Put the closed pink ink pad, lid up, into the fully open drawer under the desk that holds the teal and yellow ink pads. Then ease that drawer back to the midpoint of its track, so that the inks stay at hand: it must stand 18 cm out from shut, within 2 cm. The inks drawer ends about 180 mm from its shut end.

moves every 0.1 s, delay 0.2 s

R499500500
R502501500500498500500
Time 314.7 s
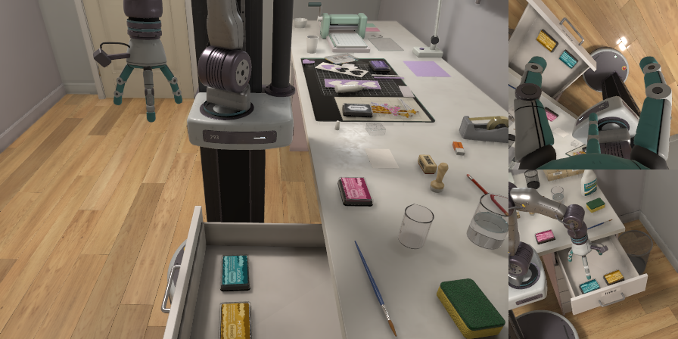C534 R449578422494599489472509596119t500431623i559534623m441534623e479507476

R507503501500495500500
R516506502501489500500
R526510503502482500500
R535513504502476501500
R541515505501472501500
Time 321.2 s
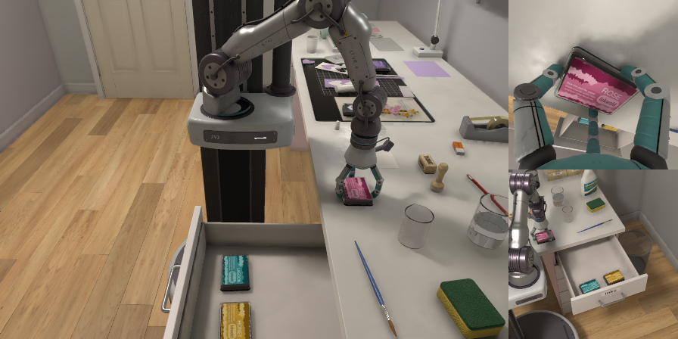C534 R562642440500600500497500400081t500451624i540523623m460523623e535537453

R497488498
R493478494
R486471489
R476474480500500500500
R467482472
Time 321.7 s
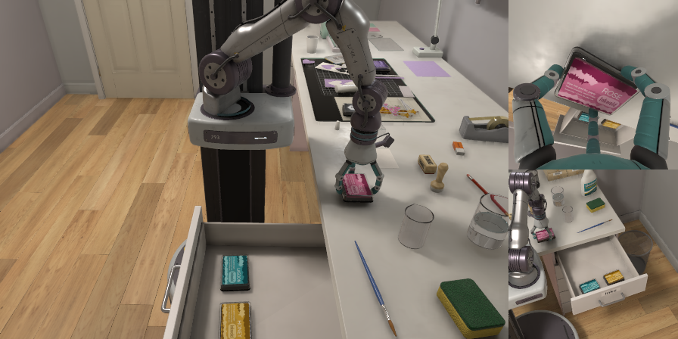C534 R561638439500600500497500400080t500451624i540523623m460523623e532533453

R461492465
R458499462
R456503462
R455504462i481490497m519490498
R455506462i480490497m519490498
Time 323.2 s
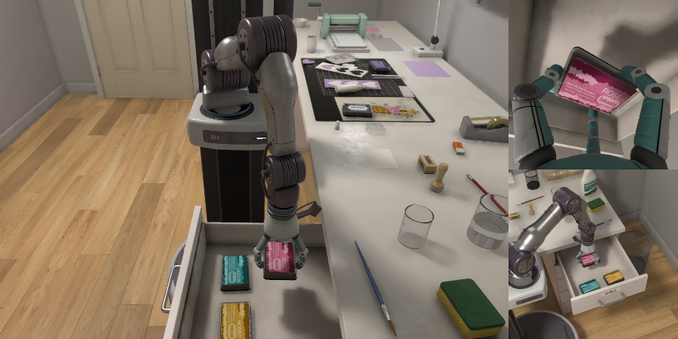C534 R513659396500600500497500400080t500451624i540523623m460523623e505549417

R499513501i480491497m520491497
R499506501i480491497m520492497
Ri480491497m520492497
Ri480491497m520492497
Ri480492497m520492497
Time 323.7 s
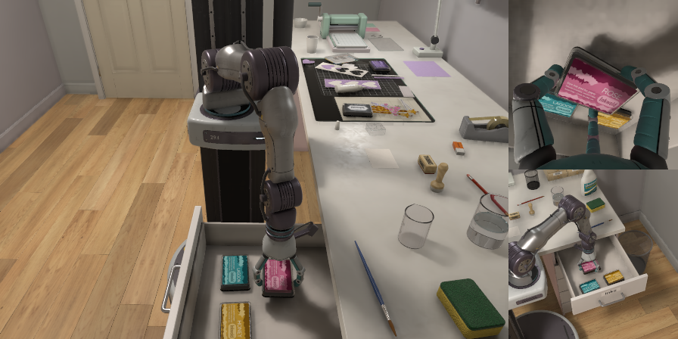C534 R512670396500600500497500400080t500451624i540523623m460523623e506559413

Ri480492497m520492497
Ri480492497m520492497
R500499501i479492497m520492497
Ri479492497m521492497
R500498501i479492497m521492497
Ri479492497m521492497
R499499501i479492497m521493497
Ri479492497m521493497
R499501501i479492497m521493497
R499504501i479493497m521493497
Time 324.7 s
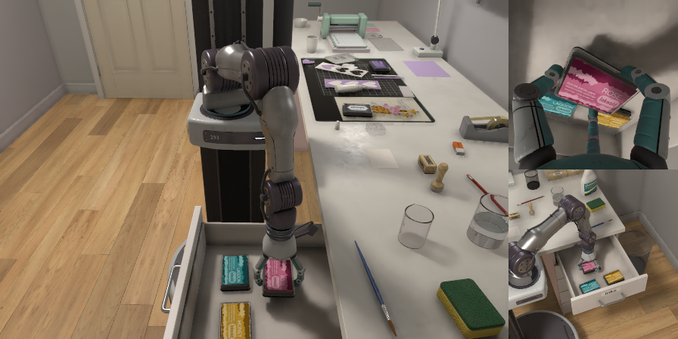C534 R513670396500600500497500400080t500451624i540523623m460523623e506559414

R499509500i479493497m521493497
R499514500i479493497m521493497
R499515501i479493497m521493497
R500512501i479493497m521493497
R500508501i479493497m521493497
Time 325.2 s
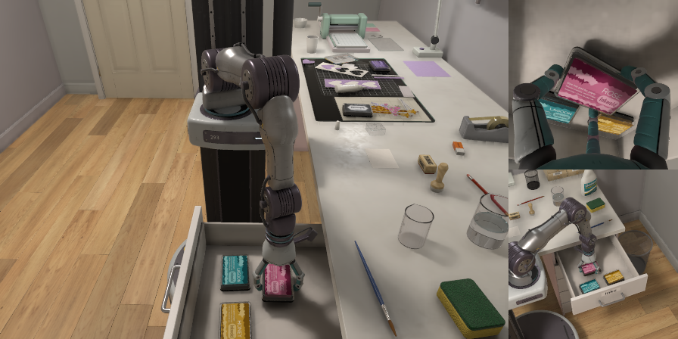C534 R512675396500600500497500400080t500451624i540523623m460523623e506563413

R499506501t500508500i479493497m521493497
R499504501i479493497m521493497
Ri479493497m521493497
Ri479493497m521493497
Ri479493497m522493497
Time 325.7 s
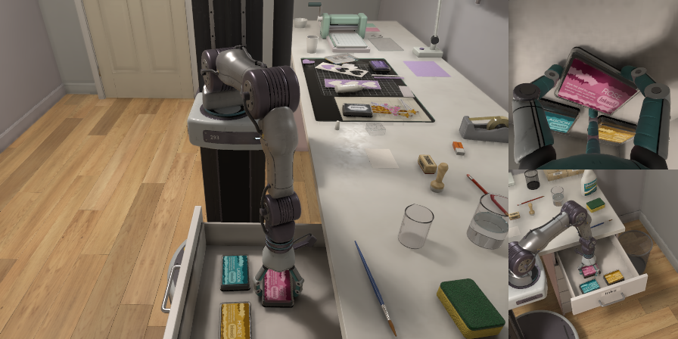C534 R512679396500600500497500400081t500451624i540523623m460523623e506567412

Ri479493497m522493497
R499500500t500504500i489496499m511497499
Rt500499500i500500501m500500501
Rt500498500i502501500m498501500
Rt500496500i503502500m497502500
Rt500490500i509505500m491505500
Ri512507499m489506499
R500499501t500494499i509505499m492505499
Ri504502499
Rm499500500
hold
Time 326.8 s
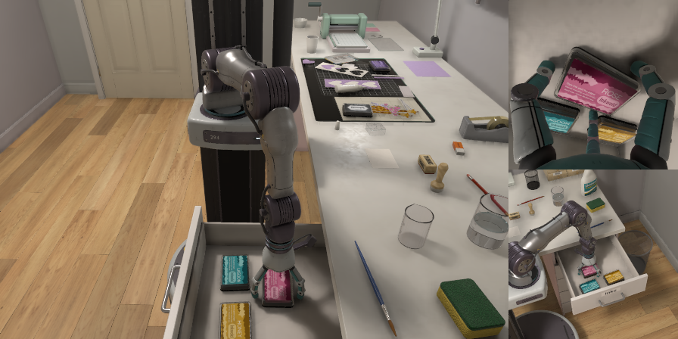C534 R513679396500600500497500400106t500440624i552530623m448530623e506567412

hold
hold
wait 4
R499494501499500499500
R499486501498501499500
R499475500496503498500
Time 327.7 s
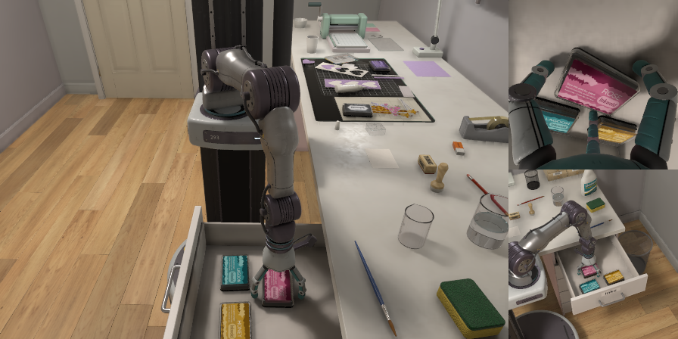C534 R513678396500600499497499400106t500440623i552530623m448530623e506566412

R498465500494504498500
R493455500493505497500
R486449499492506497500
R475451498491506497500
R463457497491506498500
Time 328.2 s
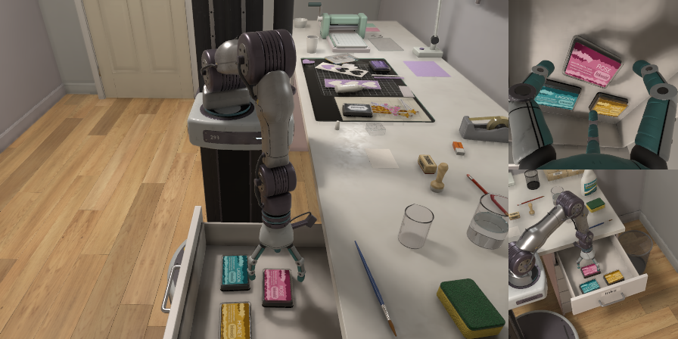C534 R511661396503599490491490401106t500440623i552530623m448530623e504552416

R453468495490506500500
R446478494490507501500
R442486494490507502500
R440491494490507504500
R438493494491507505500
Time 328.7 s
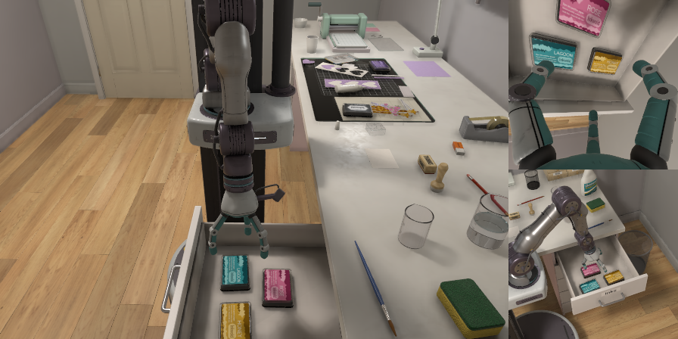C534 R490643393503596471479473406106t500440623i552530623m448530623e489534423

R438493495491507506500
R440494495491507506500
R443496495492507506500
R453505496494506506500
R464515497495504505500
